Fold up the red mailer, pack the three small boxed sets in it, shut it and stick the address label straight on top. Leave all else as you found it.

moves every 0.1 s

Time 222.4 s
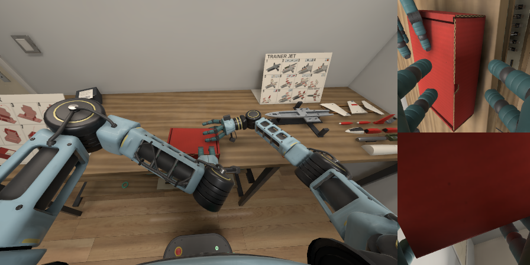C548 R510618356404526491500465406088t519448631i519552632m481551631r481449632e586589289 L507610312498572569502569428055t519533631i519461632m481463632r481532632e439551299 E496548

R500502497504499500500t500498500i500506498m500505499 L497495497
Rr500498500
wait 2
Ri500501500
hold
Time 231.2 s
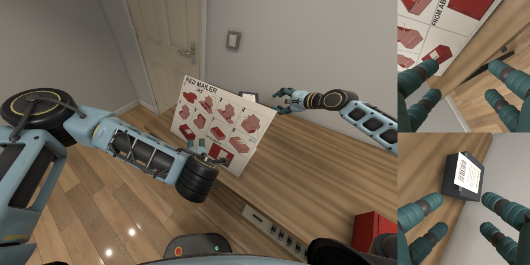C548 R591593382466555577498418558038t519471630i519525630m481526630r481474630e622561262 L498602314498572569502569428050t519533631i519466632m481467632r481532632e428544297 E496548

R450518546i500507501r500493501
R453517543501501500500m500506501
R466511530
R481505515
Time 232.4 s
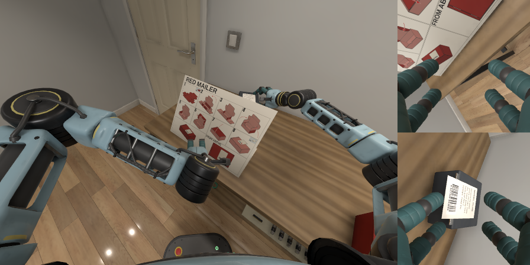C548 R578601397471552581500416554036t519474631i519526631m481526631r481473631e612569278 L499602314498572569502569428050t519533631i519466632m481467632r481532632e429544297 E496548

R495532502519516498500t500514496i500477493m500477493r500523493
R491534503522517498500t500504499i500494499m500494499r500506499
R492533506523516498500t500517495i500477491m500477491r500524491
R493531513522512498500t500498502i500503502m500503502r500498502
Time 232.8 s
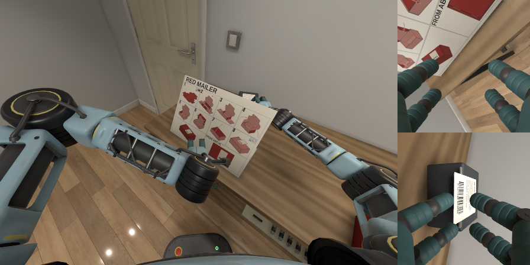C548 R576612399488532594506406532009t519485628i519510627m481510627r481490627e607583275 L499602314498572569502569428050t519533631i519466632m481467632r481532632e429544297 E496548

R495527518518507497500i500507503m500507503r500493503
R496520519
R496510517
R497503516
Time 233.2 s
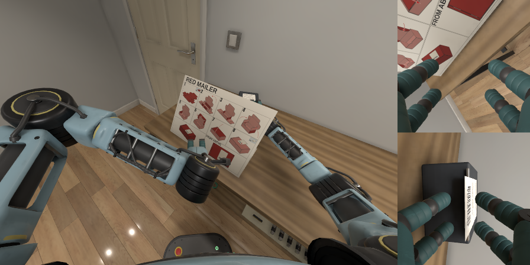C548 R575618406492520598505402521025t519479631i519520631m481520631r481480631e595596277 L499602314498572569502569428050t519533631i519466632m481467632r481532632e429544297 E496548

R498499514
hold
hold
hold
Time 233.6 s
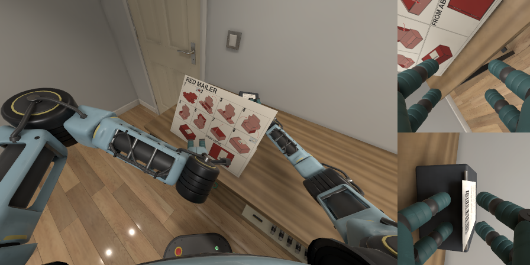C548 R575618409493520598505402520026t519479631i519521631m481520631r481479631e591595280 L499602314498572569502569428050t519533631i519466632m481467632r481532632e429544297 E496548

R499499499
hold
Rt500503500i500497500m500497500r500503500
Rt500504500i500495500m500496500r500505500
Rt500504500m500496500
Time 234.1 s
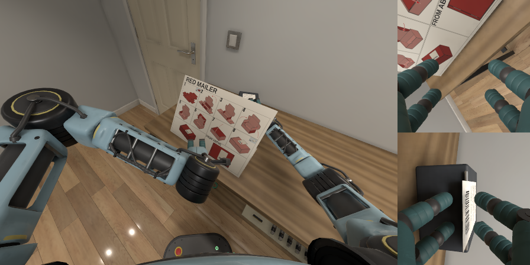C548 R574618409493520598505402520020t519482631i519518631m481518631r481482631e591595280 L499602314498572569502569428050t519533631i519466632m481467632r481532632e429544297 E496548

Rt500504500i500495500m500496500r500505500
Rt500504500i500495500m500496500r500505500
Rt500504500i500495500m500496500r500505500
Rt500504500i500495500m500496500r500505500
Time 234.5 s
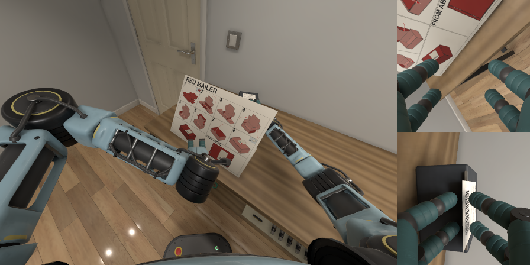C548 R574618409493520598505402520010t519486631i519512631m481514631r481488631e591595280 L499602314498572569502569428050t519533631i519466632m481467632r481532632e429544297 E496548

Rt500504500i500495500m500496500r500505500
Rt500504500i500495500m500496500r500505500
Rt500504500i500495500m500496500r500505500
Rt500504500i500495500m500496500r500505500
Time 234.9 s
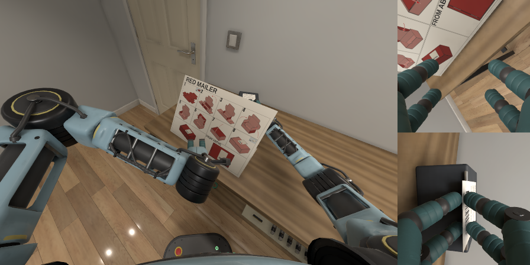C548 R574618409493520598505402520000t519491631i519507631m481510631r481493631e591595280 L499602314498572569502569428050t519533631i519466632m481467632r481532632e429544297 E496548

Rt500504500m500496500
Rt500503499i500495498m500496498r500504498
Rt500515492i500476486m500477487r500523486
Rt500526482i500462469m500462470r500537469
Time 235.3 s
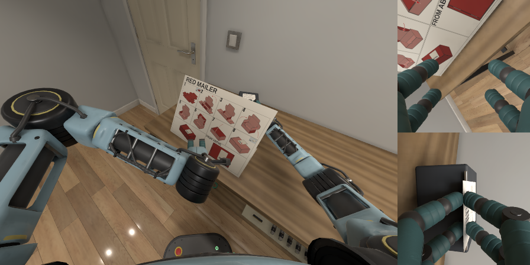C548 R575618409493520598505402520000t519493631i519506631m481508631r481495631e591595280 L499602314498572569502569428050t519533631i519466632m481467632r481532632e429544297 E496548

Rt500530477i500457459m500457461r500542459
Ri500458460m500458463r500541461
Rt500528480
Rt500527480i500459461
Rm500460464
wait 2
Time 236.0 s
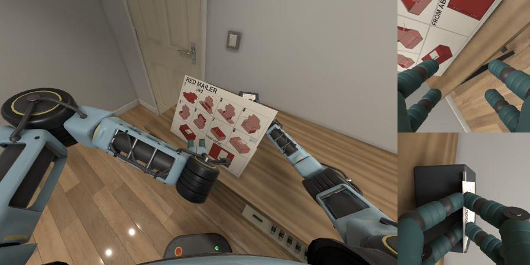C548 R575617410493519598505402520000t519495629i519505630m481506630r481497630e591595281 L499602313498572569502569428050t519533631i519466632m481467632r481532632e429544297 E496548

R500495492
R500487486500500500500
R503473481
R506459479
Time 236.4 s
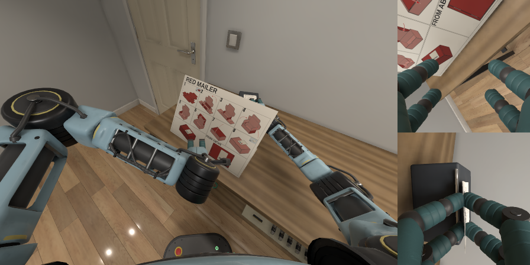C548 R575612405493520598505402520000t519495629i519505630m481506630r481497630e595595277 L499602313498572569502569428050t519533631i519466632m481467632r481532632e429544297 E496548

R509452485
R512452490
R518457490
R524462486
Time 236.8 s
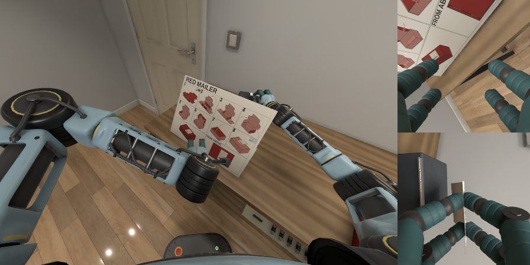C548 R580597402493520598505402520000t519495629i519505630m481506630r481497630e605587275 L499602314498572569502569428050t519533631i519466632m481467632r481532632e429544297 E496548

R531471480
R537479476
R541485473
R540487474
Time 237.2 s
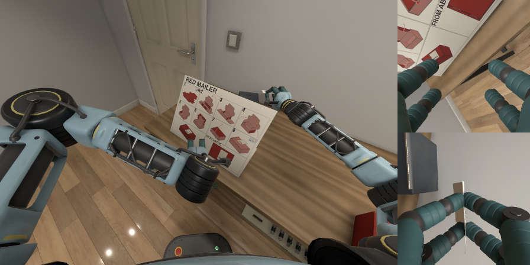C548 R592590394493520598505402520000t519495629i519505630m481506630r481497630e615579268 L499602314498572569502569428050t519533631i519466632m481467632r481532632e429544297 E496548

R529490481
hold
hold
Rt500526481i500459460
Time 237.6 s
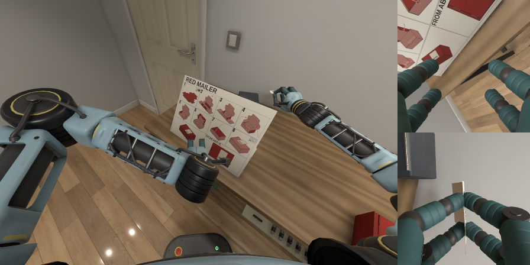C548 R598589391493520598505402520000t519495629i519505630m481506630r481497630e619574263 L498602314498572569502569428050t519533631i519466632m481467632r481532632e428544297 E496548

hold
hold
B499498497
B495493490
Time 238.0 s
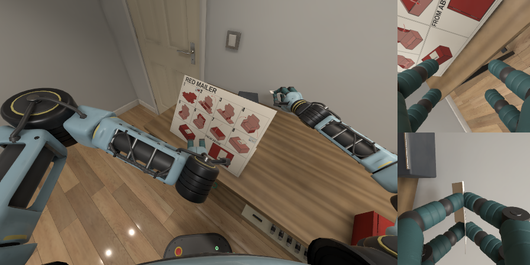C548 R598589391493520598505402520000t519495629i519504630m481506630r481497630e619574263 L499602314498572569502569428050t519533631i519466632m481467632r481532632e429544297 E496548

B488485478
B481476466
B475468455
B470462445
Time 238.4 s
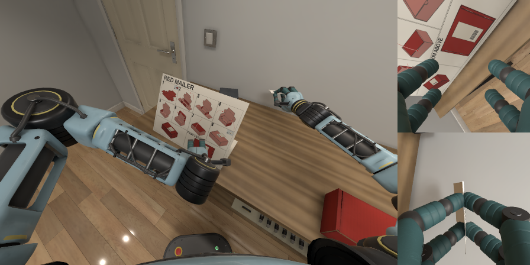C548 R598588391493520598505402520000t519495629i519504630m481506630r481497630e620574261 L499602313498572569502569428050t519533631i519466632m481467632r481532632e430544296 E496548

B465457437
B461453430
B458450424
B455447420
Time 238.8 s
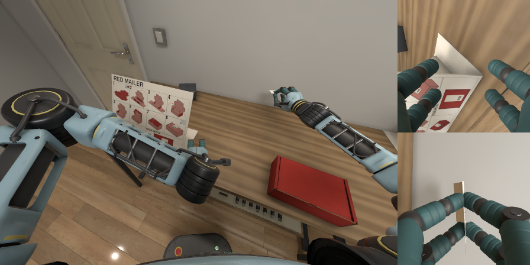C548 R598589391493520598505402520000t519495629i519504630m481506630r481497630e615574267 L499602313498572569502569428050t519533631i519466632m481467632r481532632e424544296 E496548

B454446419
B454446420
B456448422
B458450426
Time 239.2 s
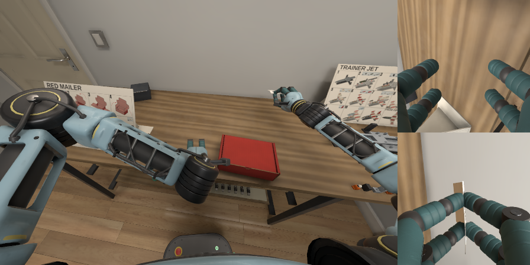C548 R598589391493520598505402520000t519495629i519504630m481506630r481497630e614574267 L498602313498572569502569428050t519533631i519466632m481467632r481532632e423544297 E496548

B462454431
Rt500526482m500460463 B466459438
B472465447
B477471458
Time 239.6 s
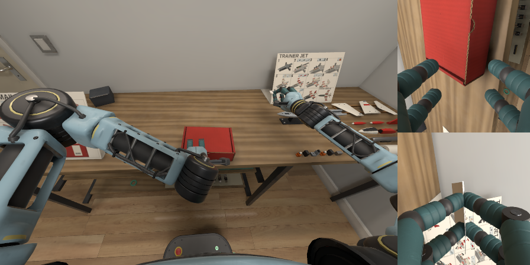C548 R597589391493519598505402520000t519495629i519504630m481506630r481497630e618574263 L498602314498572569502569428050t519533631i519466632m481467632r481532632e427544297 E496548

B483478469
B490487481
B496495492
hold
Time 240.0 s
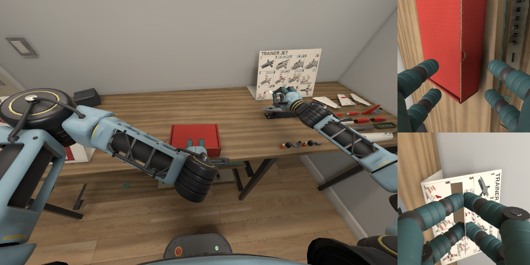C548 R597589391493520598505402520000t519495629i519504630m481506630r481497630e618574263 L498602314498572569502569428050t519533631i519466632m481467632r481532632e427544297 E496548

hold
hold
hold
R482500488500499500500 L494498508495512501500t500495500i500505500m500506500r500494500
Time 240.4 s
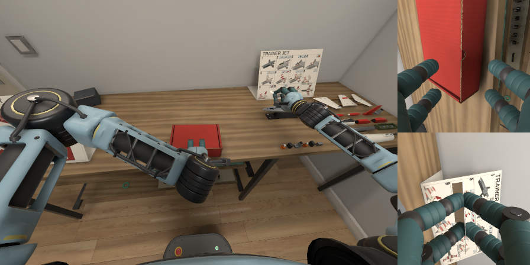C548 R598589391493520598505402520000t519495629i519504630m481506630r481497630e619574262 L499602314498572569502569428050t519533631i519467632m481467632r481532632e428544297 E496548

R460501479500497500500 L485496519490525502500
R443502472499496500500 L477494527487535502500t500495500i500505500m500506500
R438501469499495500500 L476493528486538502500t500496499i500506498m500506498r500494498
R440502468499495500500 L478492529487538503500t500488497i500518495m500518495r500482495e449494471
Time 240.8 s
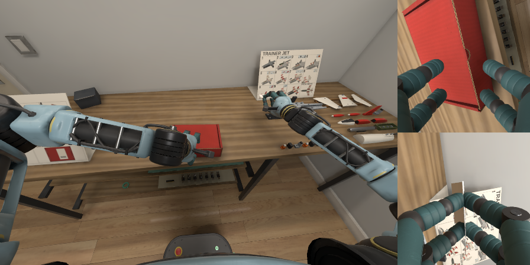C548 R581590382489521597504402521000t519495629i519504630m481506630r481497630e620577259 L493601322518582554471557423037t519526631i519473631m481474631r481525631e410543290 E496548

R441503468499495500500 L480492530487539505500t500499500i500502500m500501500r500499500
R442503469499495500500 L481492531488539506500r500503501
R440502469499495501500e491516503 L480492531489539508500
R440502469499495501500e489517505 L480492531491538509500
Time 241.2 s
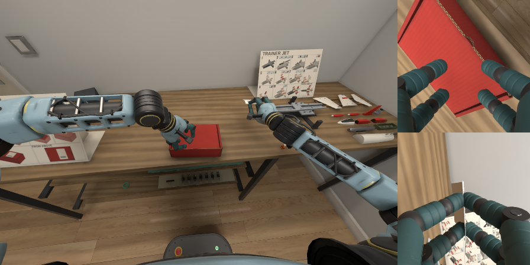C548 R561591372483522596503403523000t519495629i519504630m481506630r481497630e617582259 L487599332530590530435543437035t519526631i519475631m481475631r481525631e400541284 E496548

R440502469500495500500e486520506 L480493530492538510500
R441502469500495500500e483523508 L481493529493539512500m500499500
R441502469499495500500t500525483i500459459 L482494528493539513500
R440502469499495500500 L483494528495539514500
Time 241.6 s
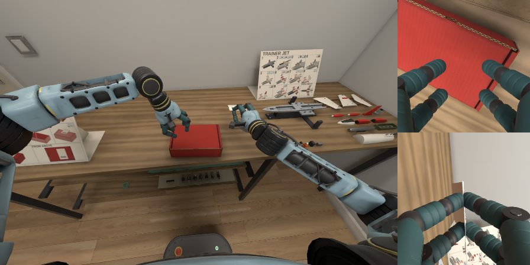C548 R541592362478522595502403524000t519495629i519504630m481506630r481497630e612589261 L480597342526596509409528470036t519526631i519474631m481474631r481525631e405542287 E496548

R440502469499494500500 L483494528497539514500
R440502468499494500500 L482494528500539515500
R441502468499494501500 L482494527501538515500
R441502468499495500500e463526512 L482494527503538515500
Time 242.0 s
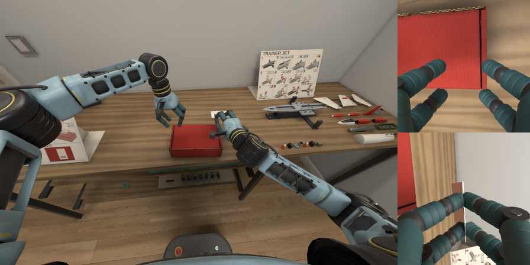C548 R521593352473524593501403525000t519495629i519504630m481506630r481497630e602599264 L474595351512599498402512513036t519526631i519474631m481474631r481526631e416542293 E496548

R441502469499495500500e460524512 L483495525504536514500
R441502469499495500500e458522512 L488496518504526511500
R444502470499495500500e458519509
R460501478e470513506 L497498502502505503500
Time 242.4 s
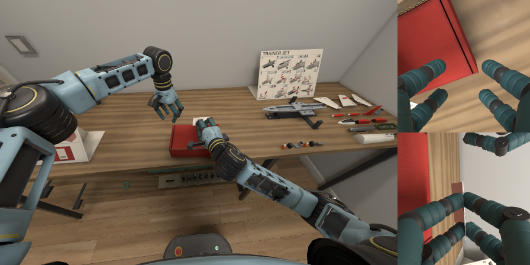C548 R504594343469525592500403526000t519495629i519504630m481506630r481497630e588607268 L470594357501600499408502539036t519526631i519474631m481474631r481526631e424541295 E496548

R478500488
hold
hold
hold
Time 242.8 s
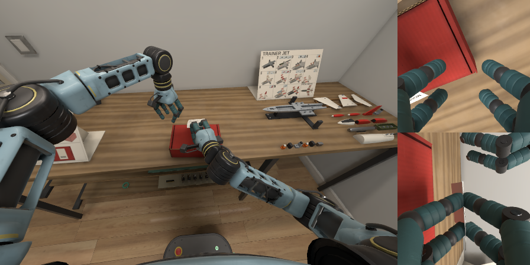C548 R498594340467525591499403526000t519495629i519504630m481506630r481497630e584609269 L470594357501600500409501540036t519526631i519474631m481474631r481526631e424541295 E496548

L500500499
hold
hold
R501500499
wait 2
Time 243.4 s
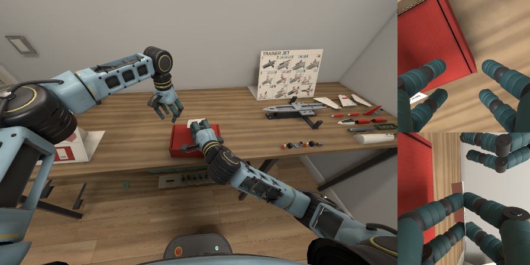C548 R499594340467525591499403526000t519495629i519504630m481506630r481497630e584608268 L470594357500600500408500540036t519526631i519474631m481474631r481526631e424541295 E496548

hold
R498514498499500503500 L514501499
R497527497497501504500 L528503499500501500500
R497535496495501505500 L540507499
R498532496493501504500 L544510499e538503506
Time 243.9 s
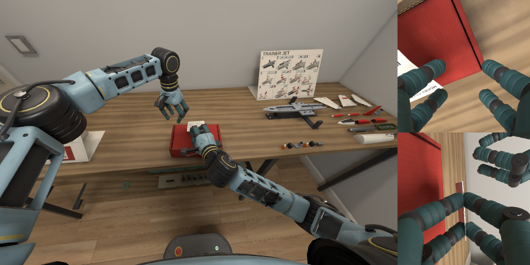C548 R498601340467526591503404529000t519495629i519504630m481506630r481497630e584610265 L477595357500600500409500541036t519526631i519474631m481474631r481526631e430542297 E496548

R499526497489500502500 L545515499
R499522497486499500500 L545518499
R499517497482499500500 L540524499
R500514496479499500500e497495513 L533528499
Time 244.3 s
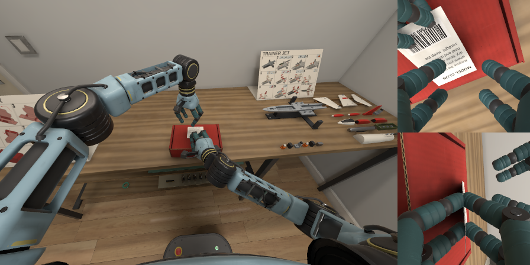C548 R497609339466536587504408540000t519495629i519504630m481506630r481497630e584611264 L490600358500600499409500541036t519526631i519474631m481474631r481526631e444545298 E496548

R500510497480499500500 L521531499
R499507497484499499500 L510531499
R499503498490499499500 L503527499
L499522499
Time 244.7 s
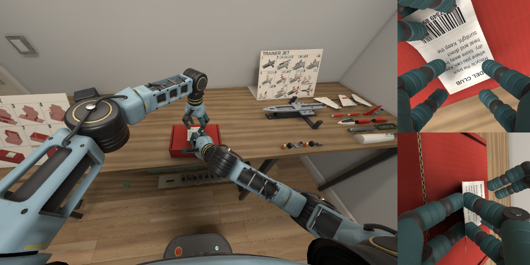C548 R497613338465554577504419558000t519495629i519504630m481506630r481497630e582610268 L497610358500600499409500541036t519526631i519474631m481474631r481526631e449551298 E496548

L499515498
Rt500525484m500459462r500540461 L499511498
L499508498
L499509499
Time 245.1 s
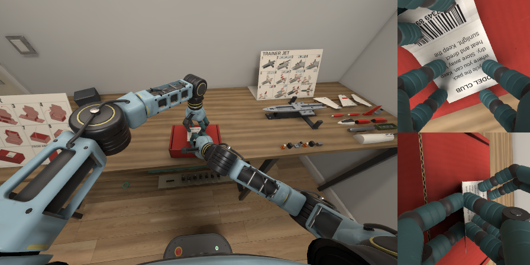C548 R497613338465556575503421561000t519495629i519504630m481506630r481497630e582609268 L497615358501600500409501541035t519526631i519474631m481474631r481525631e449553298 E496548

L499511499
L499513499
Lr500501501
hold
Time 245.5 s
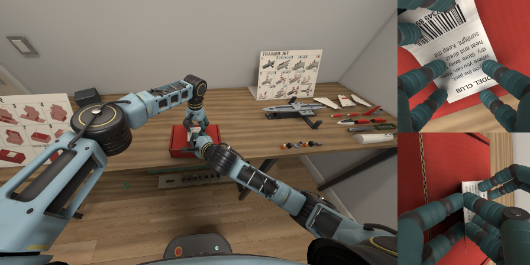C548 R497613339465556575504421561000t519495629i519504630m481506630r481497630e582610269 L497615358501600500409501541036t519526631i519474630m481474631r481526630e450553299 E496548

hold
R500497500499500500500t500513493i500475483m500476485r500524484 Li500499502
R500496501497500500500t500499500i500499500m500499500r500499500
R501495501496500500500t500498500i500502500m500502500r500498500
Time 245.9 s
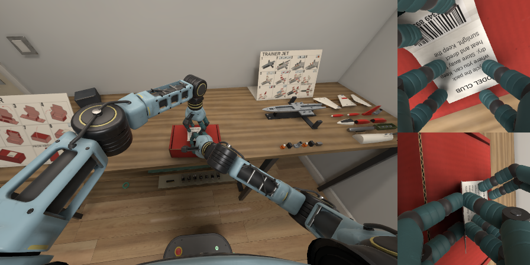C548 R497613339465557574504422562000t519493630i519505631m481507630r481495630e582609270 L497615359501600500409500541036t519526631i519474631m481474631r481526630e450553299 E496548

R501495502495499500500t500496500i500504500m500504500r500496500
R501496502495499500500t500490500i500513500m500511500r500488500 Lm500501500r500502502
R501496502495499500500t500488500r500486499
R501496502495500500500t500488501m500508501r500486500
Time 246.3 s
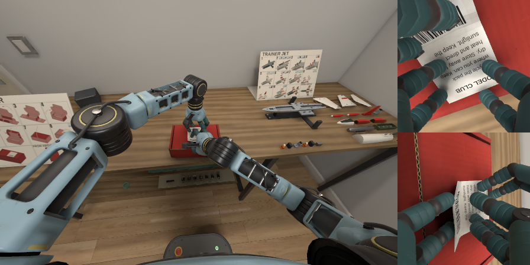C548 R498612340464561571503425566018t518481630i519516631m481516630r481483631e581609272 L497615359500600501409500541035t519526631i519474631m481474631r481525631e450553299 E496548

R501496502494500500500t500492500r500490499
R501496501494500500500t500495500r500493499 Li500498501
R501496501494500500500t500504499i500493498m500494498r500507498 Lm500501500
R501497499t500516496i500479492m500480492r500523492 Lr500503502
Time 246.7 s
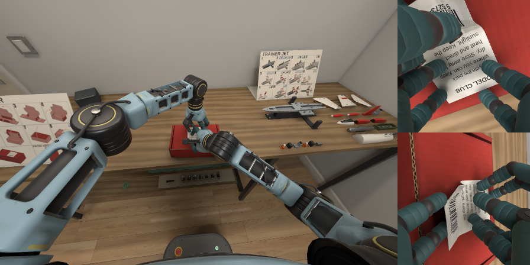C548 R498611341464566567503430571022t518477631i519515630m481516630r481479630e580608274 L497615359500600501409500541035t519526631i519474631m481473631r481525631e450553299 E496548

R501497496t500527489i500465480m500466480r500539480
R502497495t500528485i500464474m500464474r500541473
R502495493t500514492i500483488m500482488r500527483 Lm500502500
R502494492t500512496i500492497m500486493r500522489 Lt499502501r500504502
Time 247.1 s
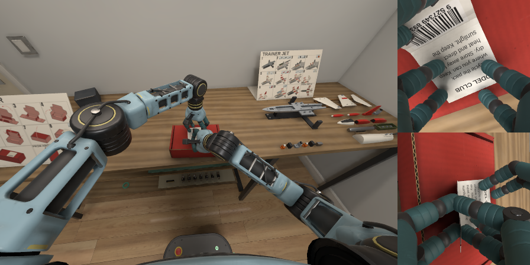C548 R498611340464566566503431572000t519490627i519497622m481502625r481491628e580608274 L497615358501600500409500541037t519525631i519473631m481474631r481525631e449553299 E496548

R501494491t500505499i500500502m500494498r500513495 Lm500501500r500504502
R500494490502500499500t500501501i500504504m500498500r500507498 Lm500499500r500504502
R500493487503500499500t500499501i500507505m500500501r500503499 Lt500501500i500500502m500499500r500504502
R499492484505500500500t500497501i500509505m500502501r500501499
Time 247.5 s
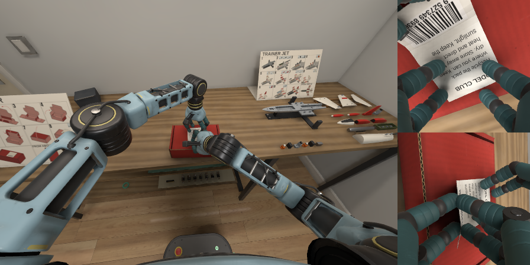C548 R499610337465565567503429570000t518488630i519501626m481504627r481490631e580608273 L498615358501600499409501541037t518526631i519473631m481474631r481526631e450553298 E496548

R499491482506500500500i500508504m500505502r500501499 Lr500504502
R500493485t500498500i500507502m500506502r500500498 Li500500502
Rt500494501i500514503m500514503r500493500 Lr500505502
Rr500491500 Lt501500500
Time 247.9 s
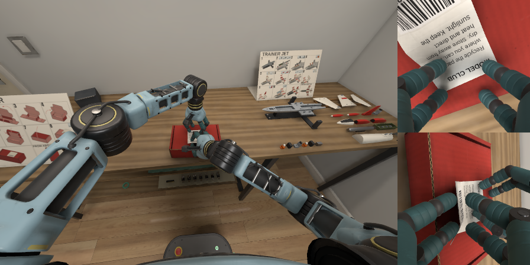C548 R498608334465562570503426567008t518485630i519509629m481510629r481487631e582609271 L497615359500600501409500541036t518526631i519475631m481474631r481525631e450553299 E496548

Rr500491500
Rt500498501r500494500
Rm500502501 Lr500506502
Li500498501
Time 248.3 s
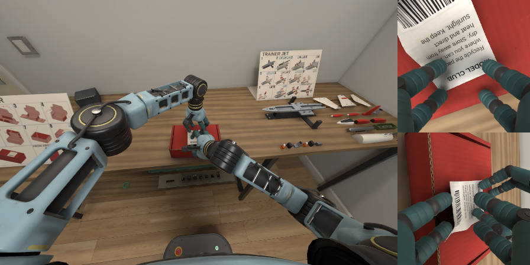C548 R499608334465562570503426567021t518481631i519518631m481519631r481479631e582609271 L497615359500600501409500541035t519526631i519475632m481474631r481525631e450553299 E496548

R499500499501501497500
R498501498504501492500r500499499
R497502498507501487500r500500499
R497503497508501484500r500501499 Li500497501r500507502
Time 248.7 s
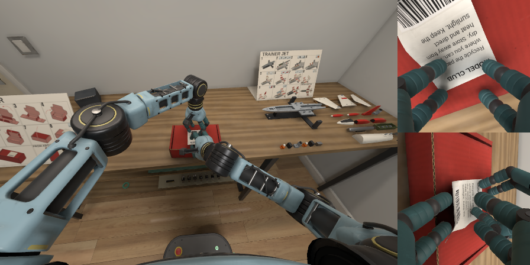C548 R498609333471561574496422563022t518481631i519518631m481519631r481478631e580609273 L497615359500600501409500541035t519526631i519475631m481474631r481525631e450553299 E496548

R497503497509501483500r500502500 Lt499500500
R497504498509501482500r500502500
R497504499509503484500
R497504501508508489500e484499508 Li500497500
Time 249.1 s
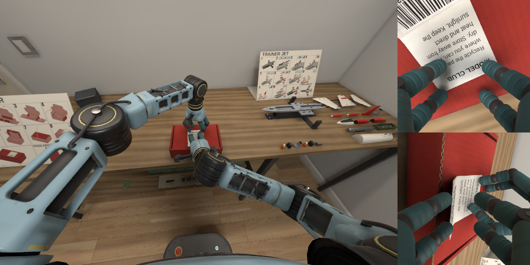C548 R498610332484557581482418554022t518481631i519518631m481519631r481480631e576608276 L497615359500600502409499541035t518526631i519475631m481474631r481525631e450553299 E496548

R498503502508512493500r500501500
R498502503509515496500 Li500496500r500508502
R498502503508517498500 Lm500500501
R498501504506518500500 Lt500500501
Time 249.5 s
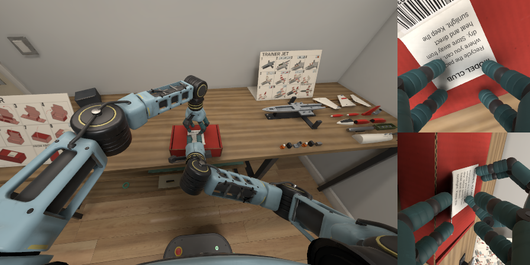C548 R498610333501549587487414549022t518481631i519518631m481519631r481481631e569609277 L497616359500600502409499541037t518526631i519473631m481474631r481525631e449553299 E496548

R499500506504518501500
R499500507504519502500
R499500506503516502500e475504497 Lt501500501i500499501r500509503
Li500501500
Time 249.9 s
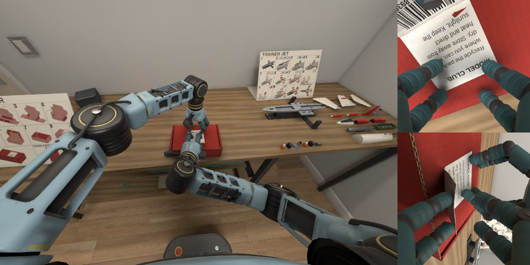C548 R498610335517546587498412547022t518481631i519518631m481519631r481481631e560610277 L497616359500600502409499541038t518526631i519471631m481474631r481525631e450553299 E496548

Li500502500
Lt501500500i500503500
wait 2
Lr500510502
Li500502499
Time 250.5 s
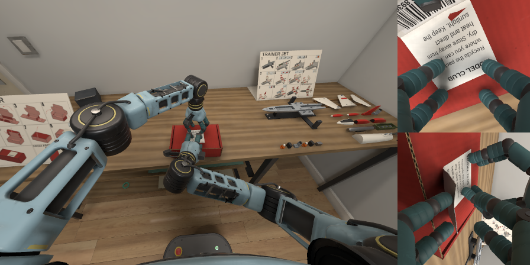C548 R498609335519545587500411546022t518481631i519518631m481519631r481481631e558610277 L498615359500600502409499541037t519526631i519473631m481474631r481526631e449553300 E496548

R500502503
R500503505
Lm500499501
Li500499500
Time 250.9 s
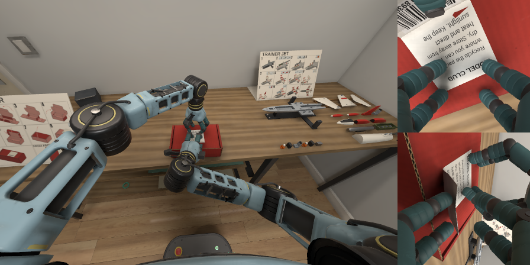C548 R498610336519545587500411546022t518481631i519518631m481519631r481481631e558610277 L498615359500600502409499541035t519526631i519475631m481475631r481526631e449553300 E496548

hold
hold
L498506500t500495500i500504500m500505500r500498500
L498499500r500495500
L495494500498498500500
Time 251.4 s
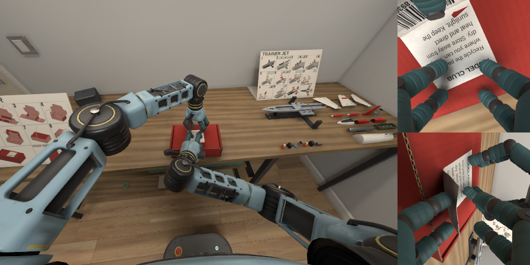C548 R498610335519546587500412547022t518481631i519518631m481519631r481481631e558610276 L497615358500600501409500541031t519523631i519476631m481475631r481525631e449553299 E496548

L491489500498495500500t500495500i500504501m500506500r500495500
L481487499499489500500i500504501m500505500r500495500e482490500
R500499497500500500500 L471488498500483500500t500499500i500500501m500501500r500498500e473488501
R500500498498499500500 L465493499500479500500t500487495i500519493m500520492r500480492
